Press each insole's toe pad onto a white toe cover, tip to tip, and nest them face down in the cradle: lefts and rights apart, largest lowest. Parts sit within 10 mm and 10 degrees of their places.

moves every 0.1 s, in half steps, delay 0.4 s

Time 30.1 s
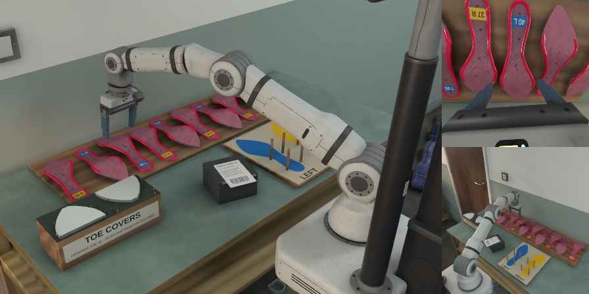C531 R425687588489599500439493421095e512618542

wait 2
R491524498
R485548495
R485554495
R493536497
R500520500
R502512500
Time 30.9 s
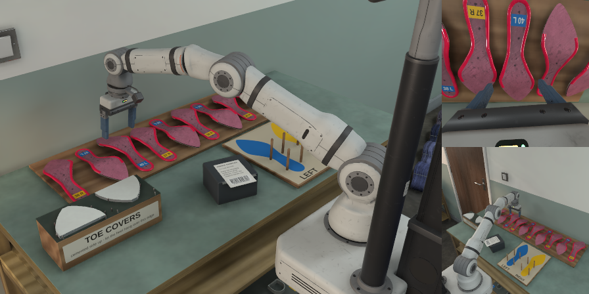C531 R424689587489599500439493421095e512619542

hold
hold
hold
R500500500500500500488
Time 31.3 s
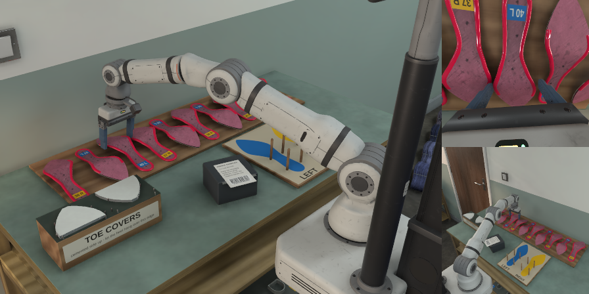C531 R423697587489599500439493421095e510623542

hold
hold
hold
hold
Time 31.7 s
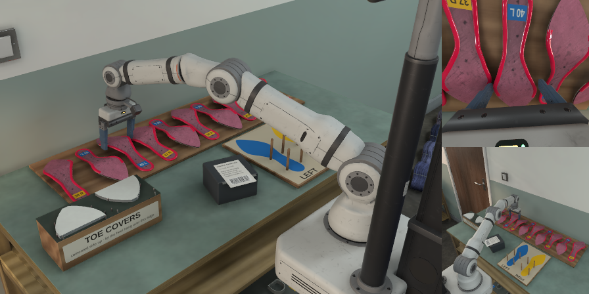C531 R423697587489599500439493421093e510623542

R500500500
hold
hold
hold
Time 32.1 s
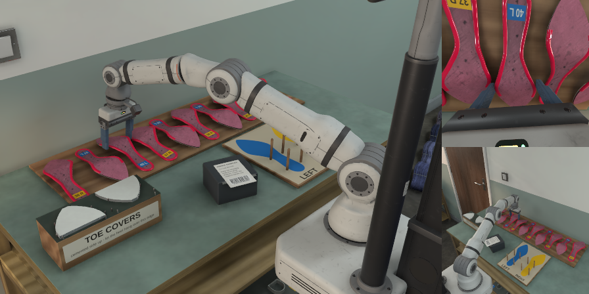C531 R423697587489599500439493421085e510623542

hold
R500502500
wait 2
R500488498
R499468496
R500434482
R503406465502502502500
R505390436505504503500
R506388411505504503500
R507406386505504503500
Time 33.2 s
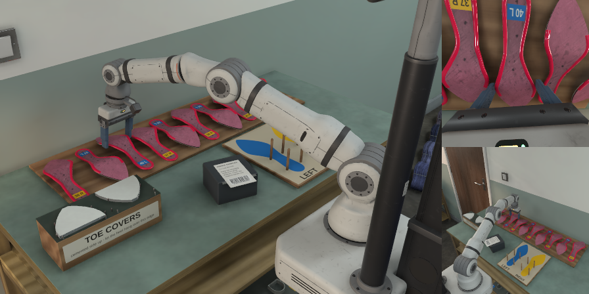C531 R423693587489599500439493421084e510621541

R507430374507506505500
R507462366507506505500
R507484366507506505500
R507498366507506505500
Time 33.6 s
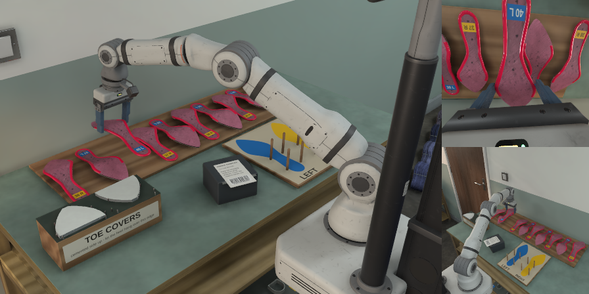C531 R424672572487599503437494423084e516602530

R507498364507506505500
R509498363507504505500
R507498366507504505500
R508500368507506505500
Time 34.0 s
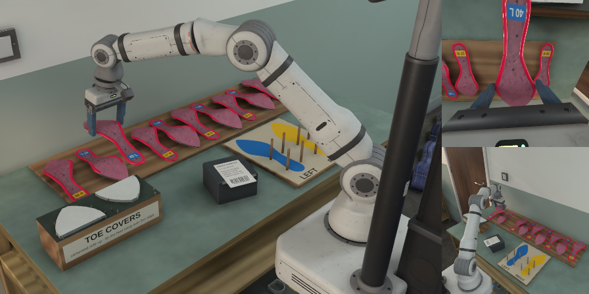C531 R425665549484598508434496425084e522590517

R507498366507506505500
R507500366507506505500
R507502366507506505500
R508512368507506505500
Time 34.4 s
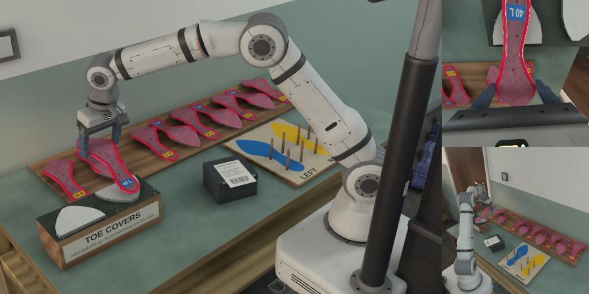C531 R427665522481597515431498427084e527583503

R509526372505506505500
R507544386505504503500
R506554407504504501500
R503548436502502502500
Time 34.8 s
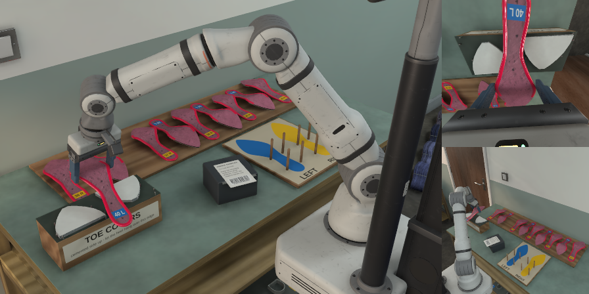C531 R428665494479595521428500430084e529581490

R502532461502502502500
R501514484
R501506494
R500502500498500500500
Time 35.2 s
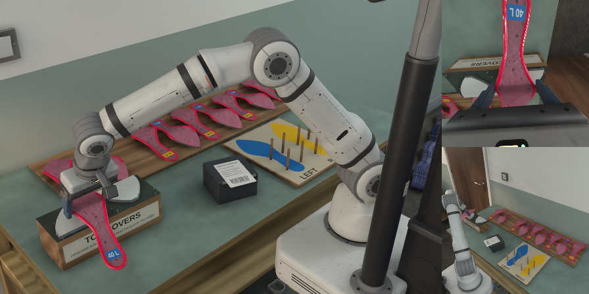C531 R430674469478594526425501433084e526585477

hold
R500498500
R500500500
R504510499
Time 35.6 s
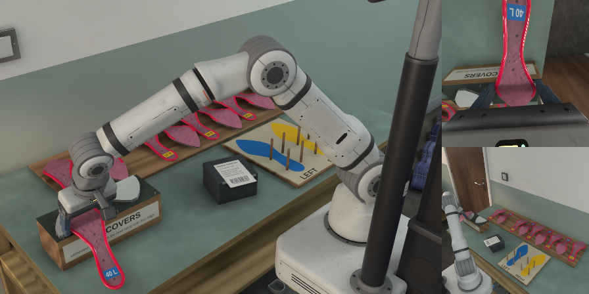C531 R430677466477593528425501434084e525586476

R508520498500500502500
R505526497
R502524498
R500518500
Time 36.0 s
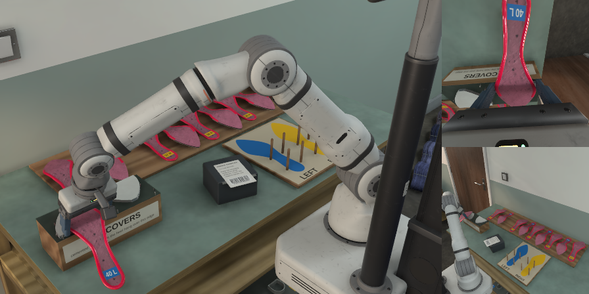C531 R430677466477594527425500434084e526586476

hold
hold
hold
R500474500
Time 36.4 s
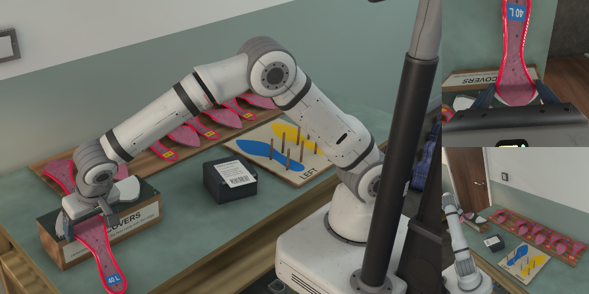C531 R431682465476593527425500434084e525587475

R500452500
R500456500
hold
hold
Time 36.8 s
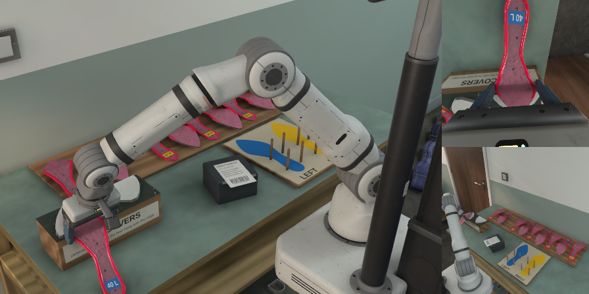C531 R431683465476593527425500434084e525587475

hold
R508484509
R516470519
R535460540498498498500
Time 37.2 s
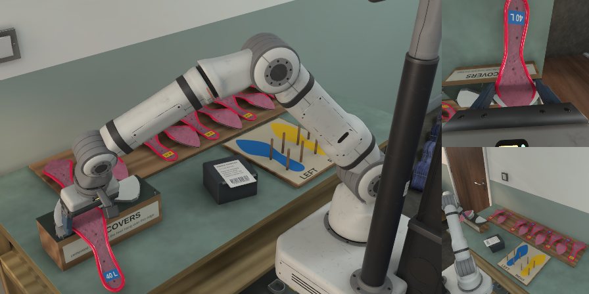C531 R431676465476593527425500434084e527585476

R551466559495496497500
R567478580493496495500
R580492594493496493500
R588500602493496493500
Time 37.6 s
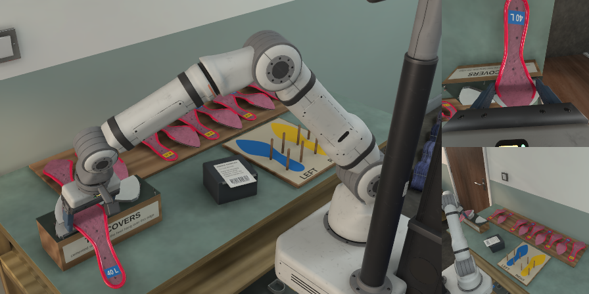C531 R433672468476593527425500434084e531581478

R589500604495496495500
R589500604495496495500
R588500602494496493500
R588500602493496493500
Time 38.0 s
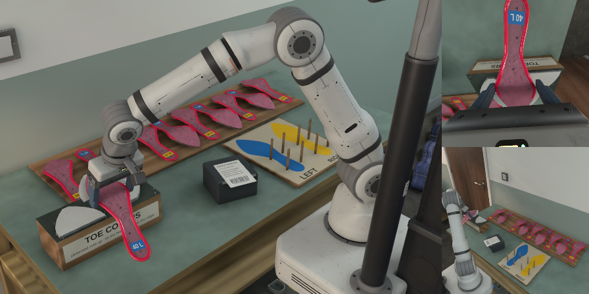C531 R445669482478595522427499432084e541574486

R589500604493496493500
R591500604494496493500
R589500604494496493500
R588500602494496493500
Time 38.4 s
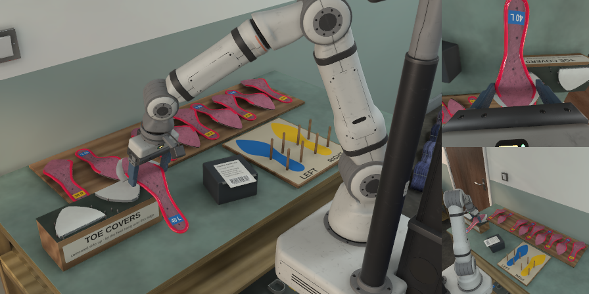C531 R465669506481597516429498429084e559565497

R589500604494496493500
R589500604494494493500
R589500604494496493500
R589500604494496493500
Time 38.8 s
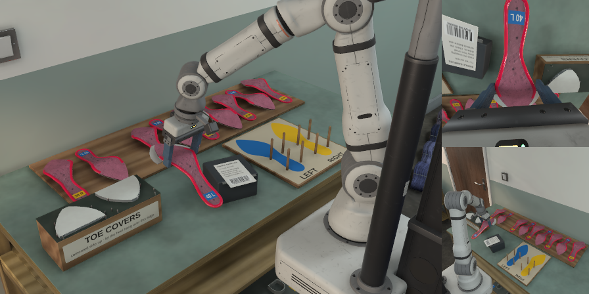C531 R483669527484598510432497427084e570562501

R589500604494496493500
R589500606494496491500
R589500606494496491500
R587500605494496491500
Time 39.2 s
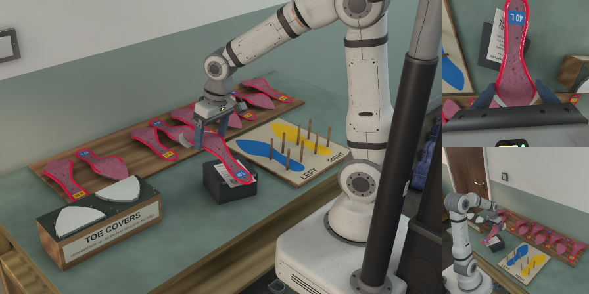C531 R499669545488599506434496425084e576561504

R586500601494496493500
R576508591496496493500
R562518575497496495500
R541524553
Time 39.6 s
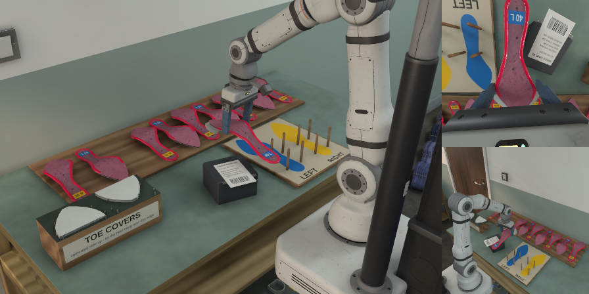C531 R519669568492600500436495423084e577562511

R525524534499498496500
R511514516
hold
R500500502
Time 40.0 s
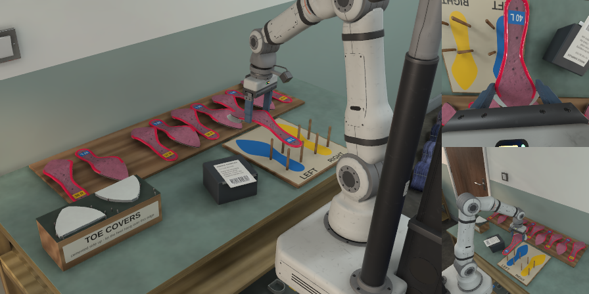C531 R534671585495600496438494421084e577564520

hold
R500504500
R500522500500502498500
R500544500
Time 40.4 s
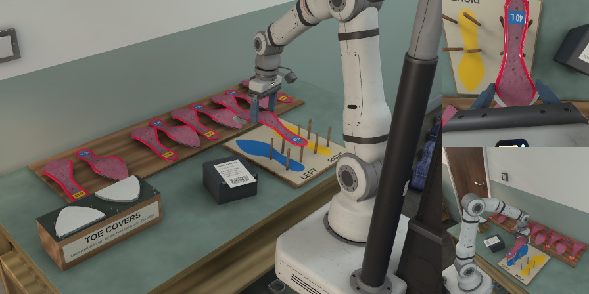C531 R536674588497600496439495421084e576565522

R498566502500502498500
R500576500
R500572500
R500560500
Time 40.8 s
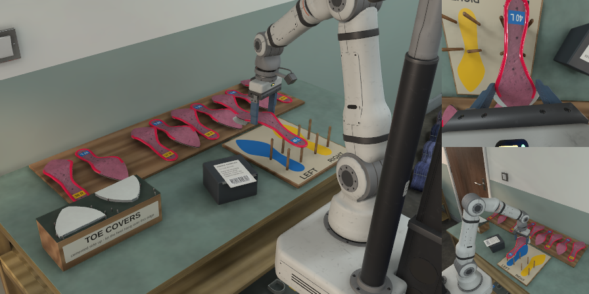C531 R536677588498600496438495422084e574566525

R500538500
R500518500500500502513
hold
R502500500500500500500
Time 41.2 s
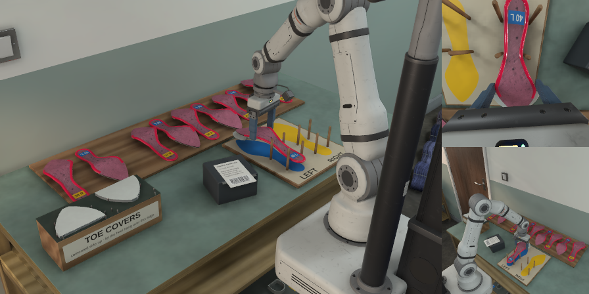C531 R536690588498600496438496422084e571568531

hold
hold
hold
hold
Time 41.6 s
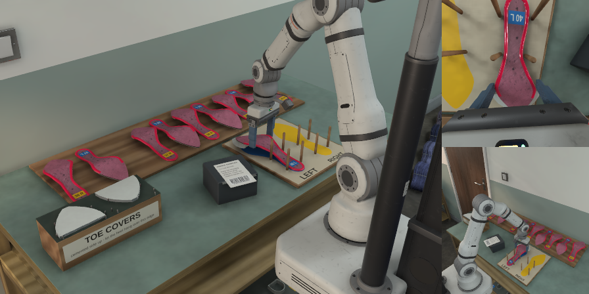C531 R536695589498600496438495422095e569570534

R500484500
R499470504
R500464518502502502500
R502472538505502503504
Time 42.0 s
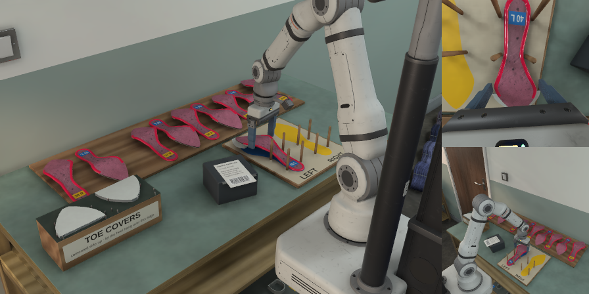C531 R536695588498600496438495422097e569570534

R503484567507504505500
R503494593507504507500
R504500620510506508500
R503500636512506508500
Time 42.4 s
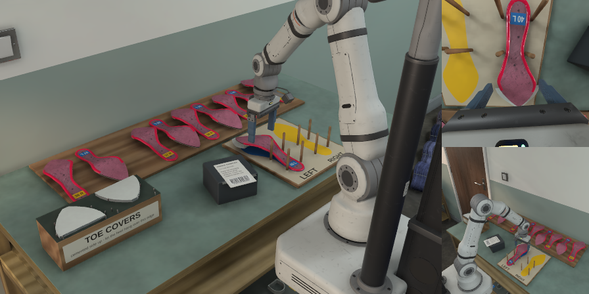C531 R536689592497600497437496422097e571569532

R504500642514508507500
R504498642516508509500
R505498644516508509500
R505498644516508509500
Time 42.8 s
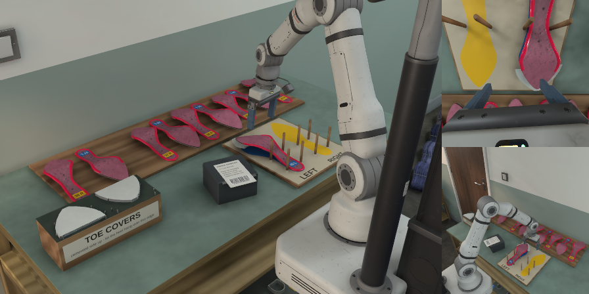C531 R537689611492600503435497424101e571572540

R505500644516508509500
R505500644516508509500
R505498644516508507500
R503498644516508507500
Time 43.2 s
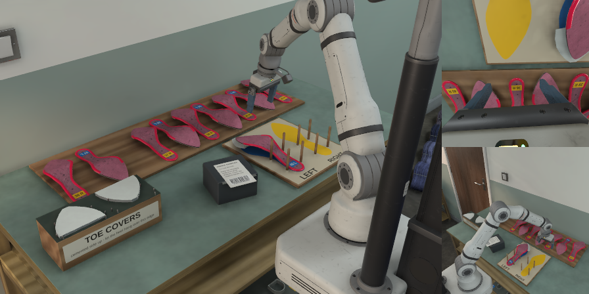C531 R537688640487598513431500428101e571582554

R504498642516510509500
R506498638516508509500
R505498624514508507500
R503502604511506506500
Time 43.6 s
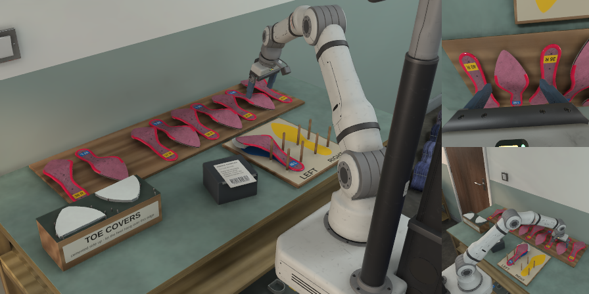C531 R539688672482595524426504432101e571600573

R500508571509504504500
R499514543507504503500
R500510520
hold
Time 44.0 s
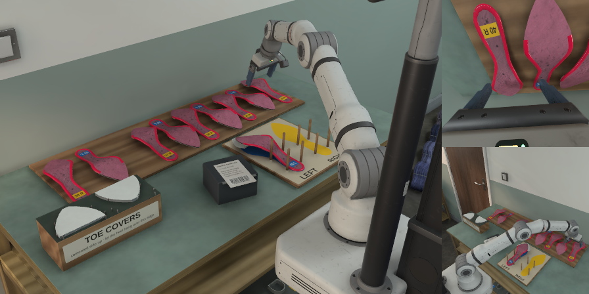C531 R540688697479592533423505437101e572624587

hold
hold
hold
hold
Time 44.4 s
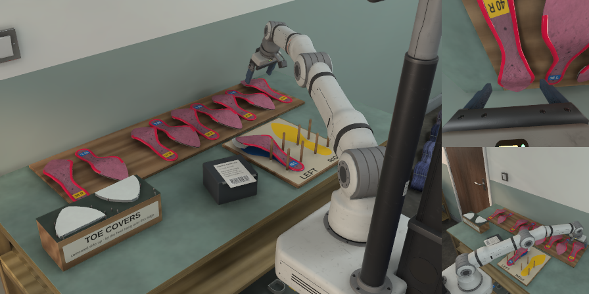C531 R540691703479591536422506438101e572635591

R497526505500498502500
R493548507501498504500
R495548507501498504500
R498520502
R502502498
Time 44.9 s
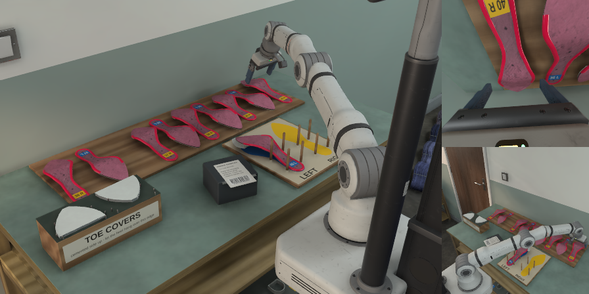C531 R540691703479591536422506438101e572635591

hold
R500500500
R500498500500500500482
R500500500
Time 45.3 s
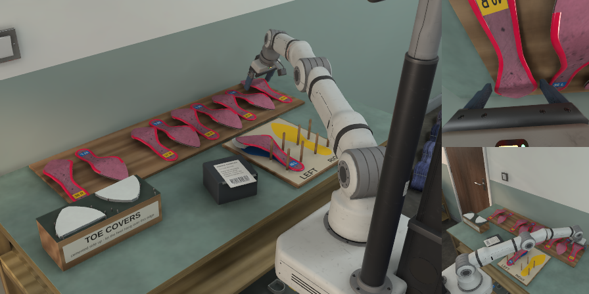C531 R539698704476590536422505437101e572639592

hold
hold
hold
hold
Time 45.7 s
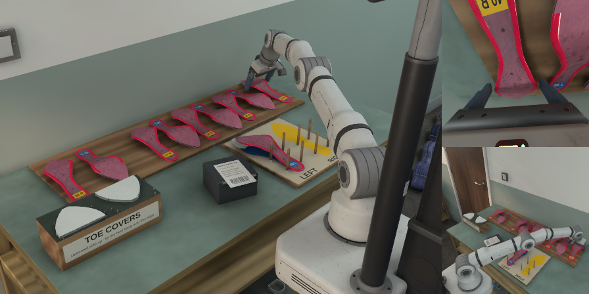C531 R539698704476590536422505437096e572639592

hold
hold
R499486496
R496464491
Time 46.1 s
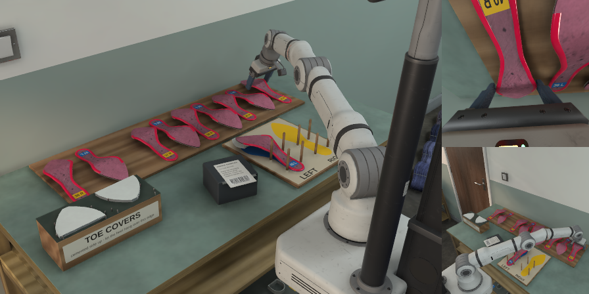C531 R539698704476590536422505437085e572639592

R489428474
R478402451500500502500
R464388422503500504500
R454394397
R447422380502500502500
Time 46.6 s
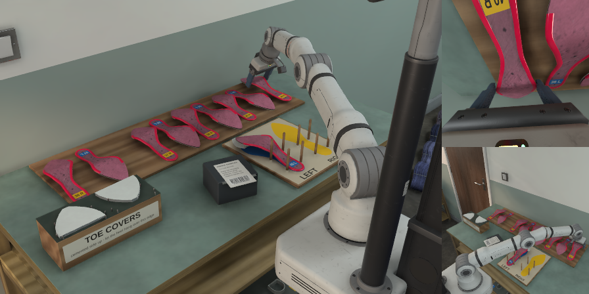C531 R538694703476590536422505437084e572636591

R444454375501498504500
R441482371501498504500
R441494371501498504500
R441500369
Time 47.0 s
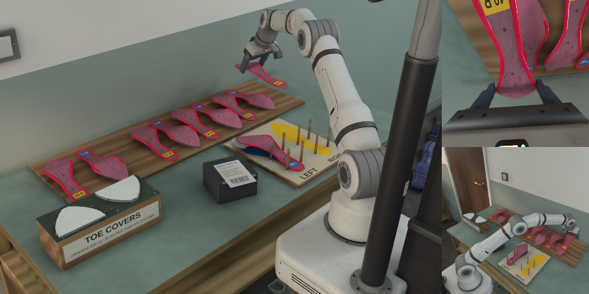C531 R531673686475589538422505437084e570607578

R443502369501500504500
R443500371501498504500
R443500371501498504500
R441500371503498504500
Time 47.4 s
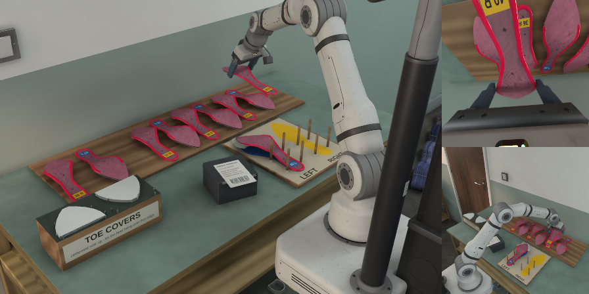C531 R517669657472587540423504437084e567582554

R441500371
R441498371501498504500
R441500373501498504500
R441500371501498504500
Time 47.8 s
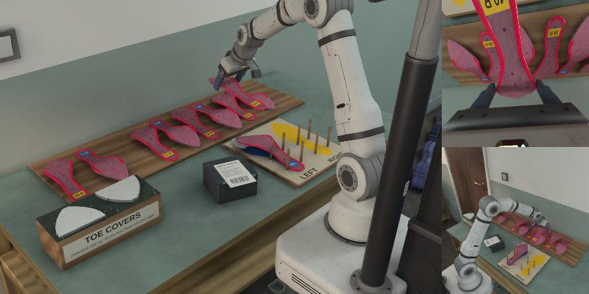C531 R506669631469586541423503436084e566572537

R441500369501498504500
R441498371501500504500
R441500371501500504500
R439500372501498504500
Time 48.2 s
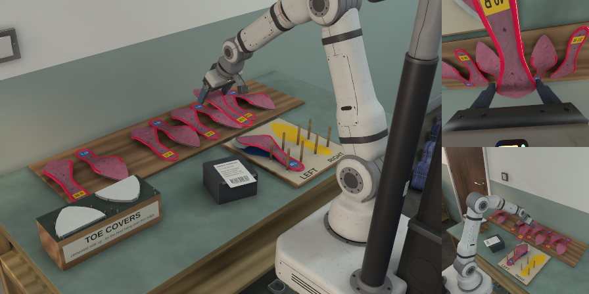C531 R494669605467584542423503436084e566567523

R441500371501498504500
R441500371503500504500
R441500371503500504500
R441500371501498504500
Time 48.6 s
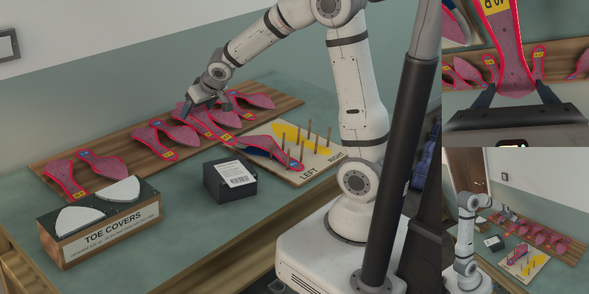C531 R483668582465583544424502435084e566565514

R441500371501498504500
R441500371501498504500
R439500372501498504500
R441500373501498504500
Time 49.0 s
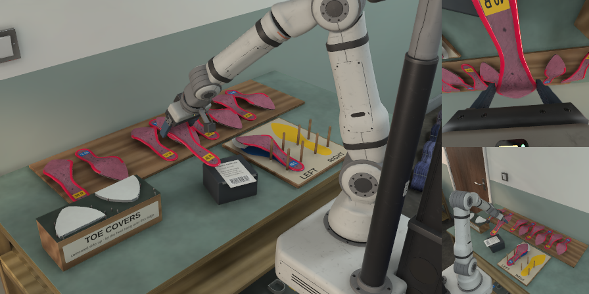C531 R471668556463581545424502435084e564564506

R441500373501500504500
R441500371501500504500
R441498371503498504500
R441498373503498504500
